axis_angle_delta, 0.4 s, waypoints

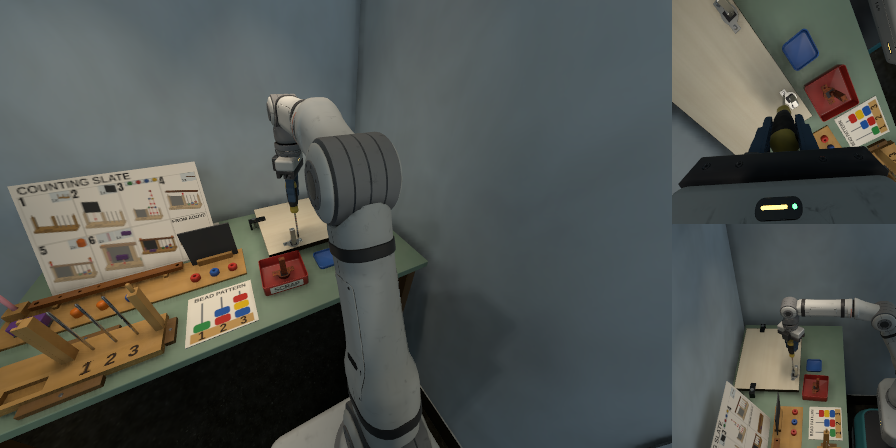R 592 -23 203, 0 1 -100, -86 50 1, 31. Base. Camera 4 113 515, 74 -34 -58, -42 -91 0

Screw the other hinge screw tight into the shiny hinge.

position: -0.1 -0.2 0.0; rotation: 0.01 -0.01 1.00 54.2; gripper: 0.0
base: 0.0 0.0 0.0
